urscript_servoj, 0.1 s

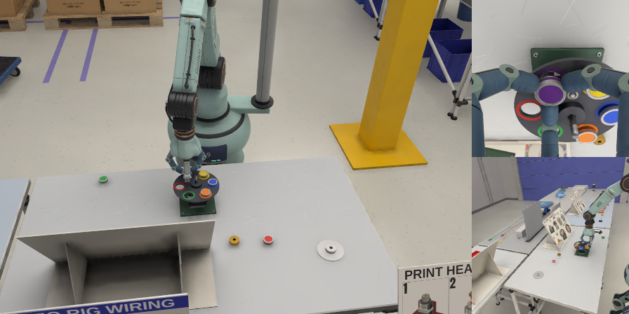R joints 8 10 123 2 40 -76, 369 -52 84, 0 0 -100, 39 92 0, 25, tips 0 -21 132, 18 10 132, -18 10 132. Torso joints 268. Base. Camera 1454 64 990, -79 2 -61, 1 100 2
servoj([0.1372, 0.1671, 2.1420, 0.0337, 0.6904, -1.3346])
rq_move(210)
set_thumb([0.000, -0.021, 0.132])
set_index([0.018, 0.010, 0.132])
set_middle([-0.018, 0.010, 0.132])
set_torso([0.268])
set_base([0.000, 0.000, 0.0000])

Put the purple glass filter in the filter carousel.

servoj([0.1336, 0.1685, 2.1402, 0.0267, 0.6919, -1.3245])
rq_move(236)
set_thumb([0.000, -0.017, 0.129])
set_index([0.011, 0.006, 0.127])
set_middle([-0.011, 0.006, 0.128])
set_base([0.000, 0.000, -0.0001])
